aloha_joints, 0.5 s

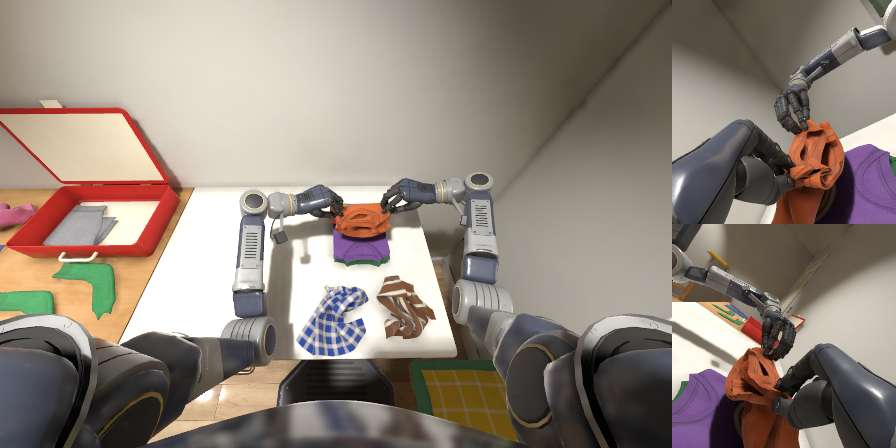R joints 27 40 -15 56 85 -101 -88, 530 -154 908, 5 61 -79, 7 79 61, 1, tips 15 38 125, 22 53 126, 4 55 126, -12 48 122, -28 49 109. L joints -15 23 20 81 65 -81 -74, 518 -7 907, 19 -59 -79, -25 75 -62, 0, tips 13 -38 125, 22 -52 126, 4 -51 125, -13 -47 121, -28 -49 109. Torso joints 580. Base. Head 0 54. Camera 107 -1 1431, 58 0 -82, 0 -100 0
[-0.269, 0.398, 0.350, 1.417, 1.127, -1.405, -1.296, 0.00, 0.013, -0.038, 0.125, 0.022, -0.052, 0.126, 0.004, -0.051, 0.125, -0.013, -0.047, 0.121, -0.028, -0.049, 0.109, 0.477, 0.699, -0.257, 0.980, 1.481, -1.765, -1.535, 0.01, 0.015, 0.038, 0.125, 0.022, 0.053, 0.126, 0.004, 0.055, 0.126, -0.012, 0.048, 0.122, -0.028, 0.049, 0.109, 0.580, 0.000, 0.000, 0.000, 0.001, 0.950]

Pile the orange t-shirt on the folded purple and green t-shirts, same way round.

[-0.267, 0.373, 0.351, 1.412, 1.144, -1.415, -1.329, 0.00, 0.020, -0.076, 0.104, 0.018, -0.027, 0.114, 0.005, -0.040, 0.120, -0.013, -0.047, 0.122, -0.028, -0.050, 0.109, 0.513, 0.641, -0.292, 1.036, 1.489, -1.745, -1.533, 0.00, 0.020, 0.077, 0.103, 0.019, 0.028, 0.114, 0.005, 0.044, 0.120, -0.012, 0.047, 0.122, -0.028, 0.050, 0.109, 0.579, 0.000, 0.000, 0.000, 0.003, 0.950]
